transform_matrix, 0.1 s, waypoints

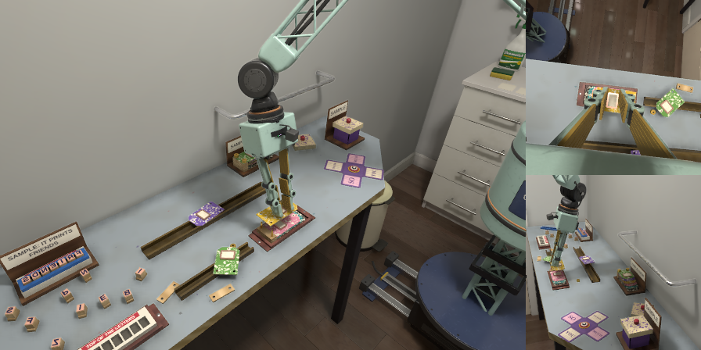R 708 -479 98, 2 30 -95, 100 -4 1, 27. Camera 1249 4 726, -56 -58 -59, -72 69 1
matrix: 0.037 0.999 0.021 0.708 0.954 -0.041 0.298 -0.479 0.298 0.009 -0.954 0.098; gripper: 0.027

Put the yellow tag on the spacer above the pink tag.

matrix: 0.032 0.999 0.018 0.711 0.954 -0.035 0.297 -0.476 0.298 0.007 -0.955 0.086; gripper: 0.024
